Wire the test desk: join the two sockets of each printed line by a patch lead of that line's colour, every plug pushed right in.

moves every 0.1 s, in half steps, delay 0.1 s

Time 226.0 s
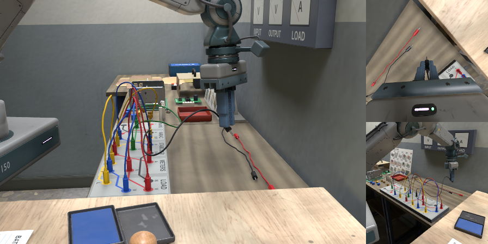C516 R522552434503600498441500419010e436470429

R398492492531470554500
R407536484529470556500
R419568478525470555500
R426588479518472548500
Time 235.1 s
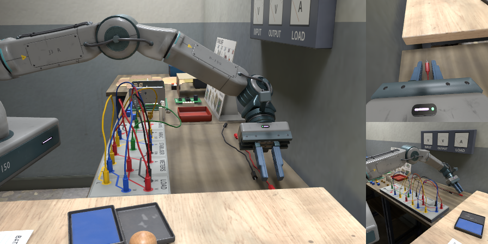C516 R548583428504565424400500494023e464508468

hold
hold
R500502500
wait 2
R498504500
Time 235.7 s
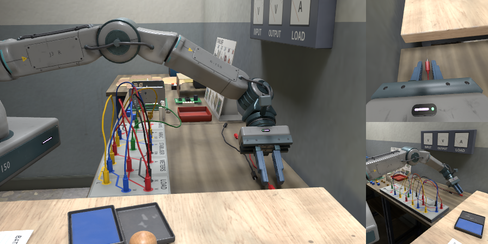C516 R548584428505566425400500494023e465510468

R498508500
R498512498
R500512498
R500510500
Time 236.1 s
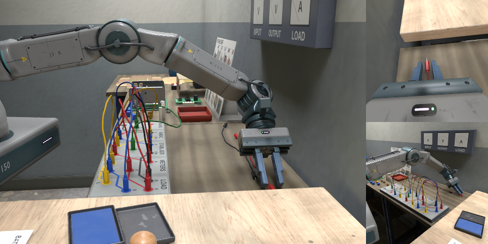C516 R548586427505566425400500494023e465510468

R500508500
hold
R500502500500500500477
hold
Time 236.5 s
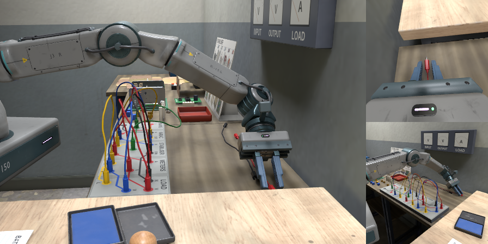C516 R548587427505566425400500494023e465512468

hold
hold
R500500500
R496490501
R488476508498500500500
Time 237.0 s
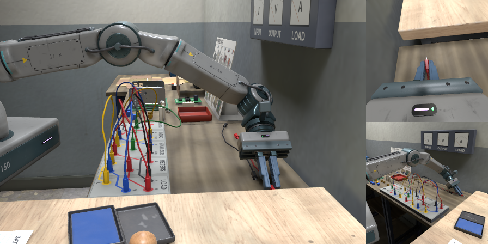C516 R548587427505566425400500494010e465512468

R465462524498502500500e487438506
R440458542500506500500
R418458563506516501500
R407464581514526500500
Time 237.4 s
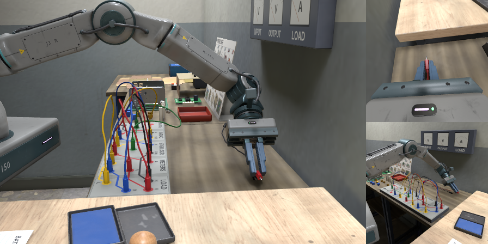C516 R539580434503565424400500496010e462499469

R411470592523538498500
R419474596531548497500
R433480594538556492500
R443482594541562487500
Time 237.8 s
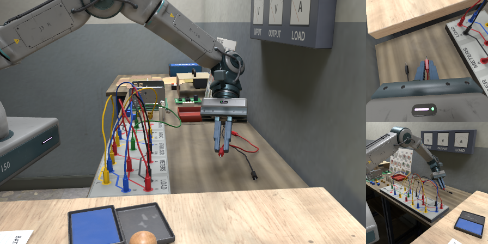C516 R521573453485578439403501525010e456484473

R452480591540564482500
R458480592538562478500
R460478592537562474500
R462474593533562471500
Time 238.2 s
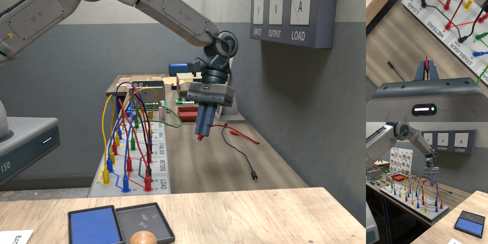C516 R511569472477593472424501565010e450475469

R459470594528560468500
R457470596522560467500
R453466597518556469500
R447466594514552468500
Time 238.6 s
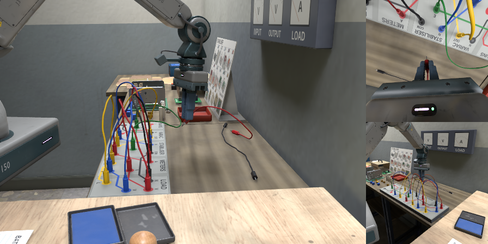C516 R502563492494600496459501591010e437459469

R440470587509550469500
R431474579507548469500
R427484569505542470500
R423492556501538472500
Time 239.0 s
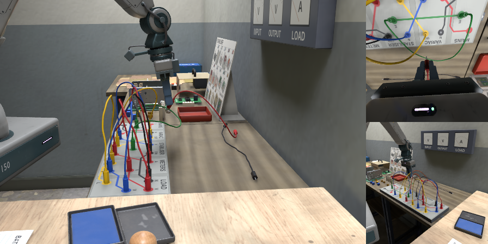C516 R489557510517599501494500600010e419446478

R426502542499534473500
R427506534498530475500
R430510527498528477500
R433514521496526479500
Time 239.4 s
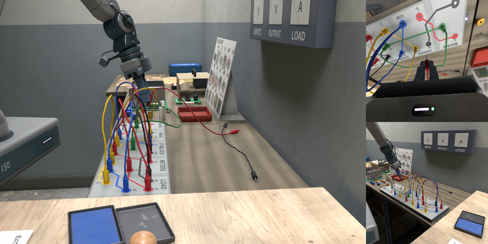C516 R473558519535594494517500599010e402440487

R434520517494526479500
R433526513492526478500
R432534508492526476500
R437540503490526474500
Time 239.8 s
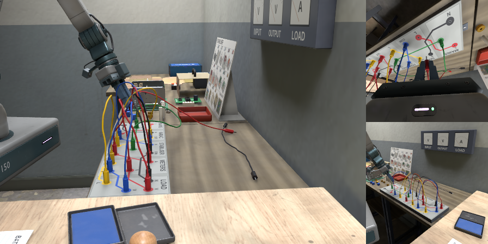C516 R459563522547586482535501594010e392440497

R457548492492524478500
R478550486493518483500
R499540484495510491500e512528551
R508524487
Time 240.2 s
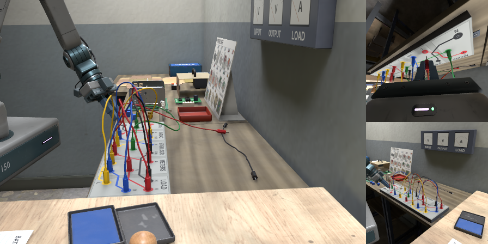C516 R451572520556577469548500588010e389446513

R510512492500502500500
hold
hold
hold
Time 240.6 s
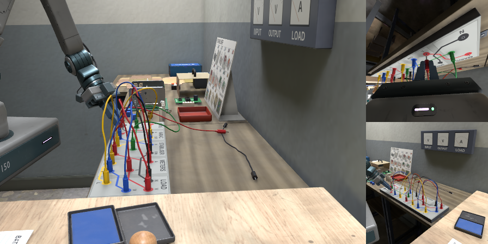C516 R452575519556577468549500587010e391449516

hold
R500500500502500500504
R500504500
R500508498502500498500
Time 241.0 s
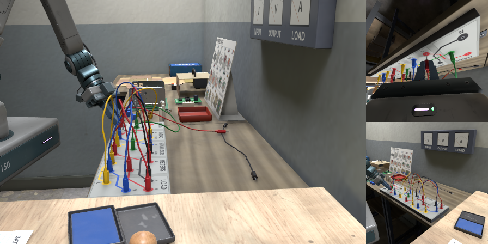C516 R452575519556577469549500587011e391449516

R500512500
R500512500
R500510500
R500510500
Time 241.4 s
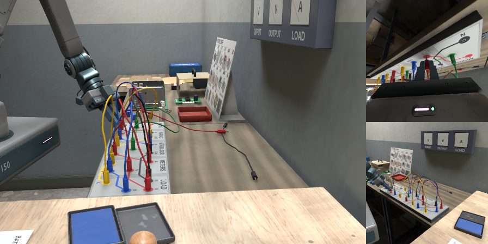C516 R452577519556577469549499587011e392450518

R500512500
R500516500
R500518500
R500518500
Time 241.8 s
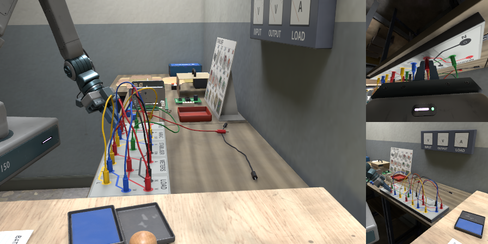C516 R452578519557576469549499587011e392451520

R500522500501500504500
R502526500
R502530500
R502532500
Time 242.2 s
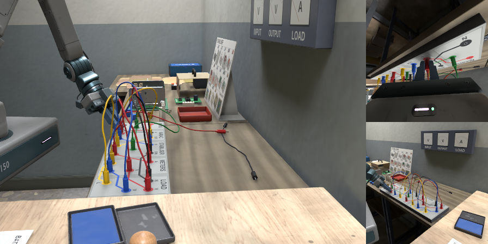C516 R452579519558575468550498587011e392452522

R502534500
R502534500
R502502500500500502500
hold
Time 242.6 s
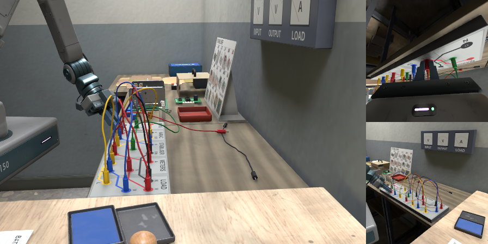C516 R452580519559574468550499587011e392454524

hold
R502500500502500500500
hold
hold
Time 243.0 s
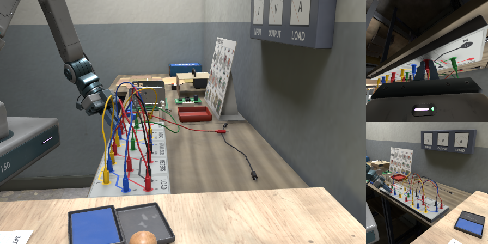C516 R452580519558575468550499587011e392453523

R502508500
R502516500
R502524500
R502530500
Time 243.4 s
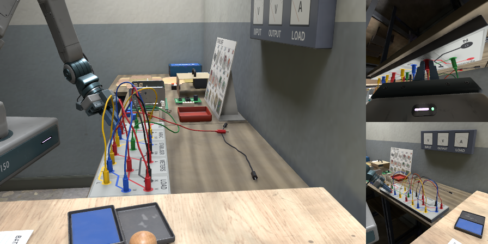C516 R452580519559574467550499587011e392454523

R502532500
hold
hold
R502518500505498509490
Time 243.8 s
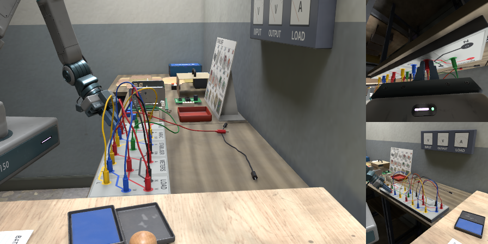C516 R452580519560572466550498587011e391455525

R502506500505498509515
R502504500
hold
R500498500
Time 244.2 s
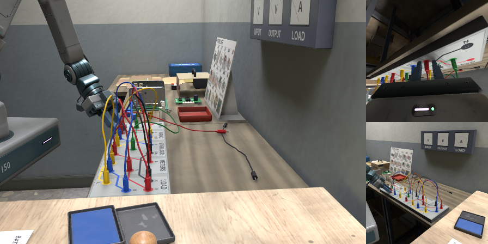C516 R453581519558574468549499587026e392454524

R498496502
R493488505
R487476506500504502500
R482456511503510507500
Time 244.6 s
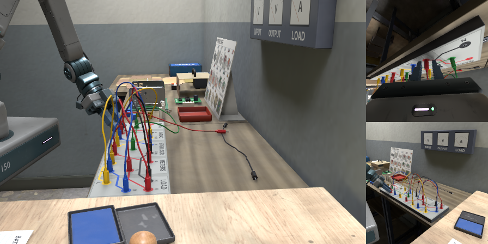C516 R452579519558575468549499587026e391453522

R483440513510518514500
R492432511516528523500
R505432507521536530500
R520440503529542533500
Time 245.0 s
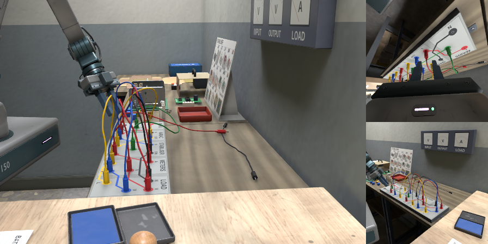C516 R449566522543584467563499578026e391444508

R528448501535546532500
R537456498539548531500
R541464499542548530500
R547472500546548526500
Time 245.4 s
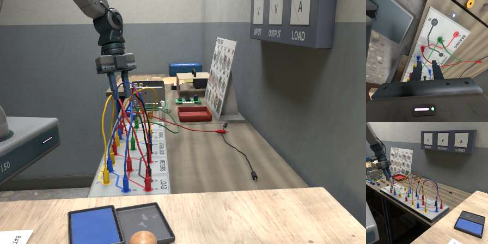C516 R456555522512598482585499552026e395440493

R550478503549546521500
R554488505550546517500
R560496506553546513500
R567506510554546507500
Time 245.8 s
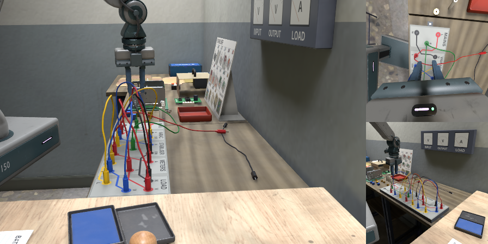C516 R467551523497599516598500520026e402440486

R571512512552546503500
R575516515549546498500
R580520516545546496500
R589526515540548493500
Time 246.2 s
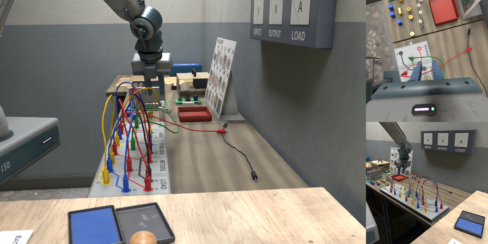C516 R482554525507586550599500486026e413444479

R592530518532550489500
R594534518524550490500
R594538518518548491500
R594544518514546492500
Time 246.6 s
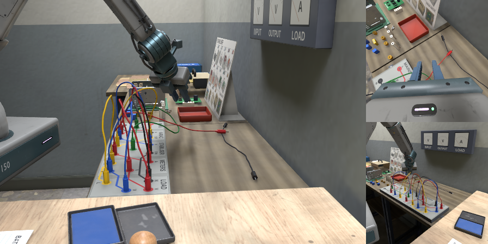C516 R503560528533573561588500453026e426450474

R590550520509542495500e557550524
R586556519505540497500e549552555
R582560520503538496500
R566560516503530496500
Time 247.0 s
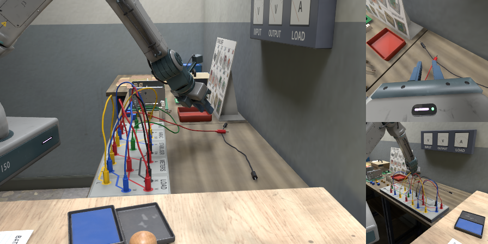C516 R522570532552568552570501428026e438461478

R549556512501522496500
R529542509500514498500
R511530508
R501516504
